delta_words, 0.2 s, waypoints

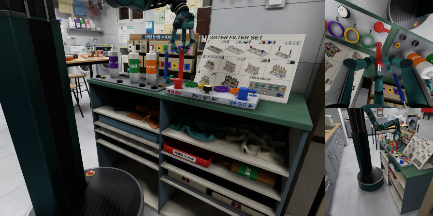R 92 36 858, 0 100 1, -74 0 67, 16, tips 0 -17 150, 14 8 150, -14 8 151. Base. Camera 983, 1 35 94, 100 -2 0

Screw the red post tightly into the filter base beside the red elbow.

R right 1 up 1 cw 27 close 13t500499500i501500500m499500500 B500500500
